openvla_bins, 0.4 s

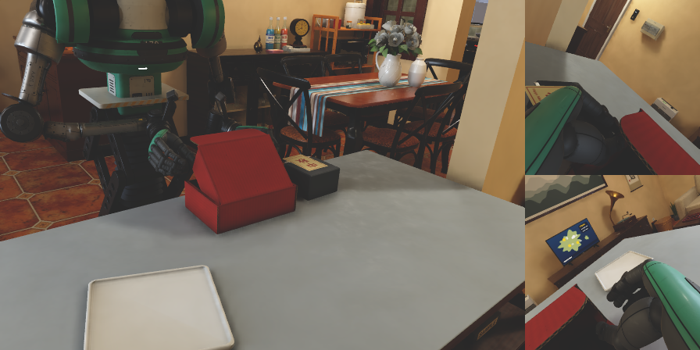R -185 -36 1034, 78 55 -30, -44 14 -89, 29, tips 16 24 124, 17 69 126, 4 67 125, -12 64 121, -28 68 110. L 15 -60 1138, 29 64 -71, -96 19 -22, 0, tips 16 -39 124, 20 -53 126, 4 -51 124, -12 -47 120, -28 -49 110. Base. Camera 503, 6 -92 -38

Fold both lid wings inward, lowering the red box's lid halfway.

135 111 128 128 82 159 211 128 114 129 131 145 128 128 146 128 128 148 128 127 148 125 128 128 128 128 128 128 0 128 128 128 128 128 128 128 128 128 128 128 128 128 128 128 128 128 128
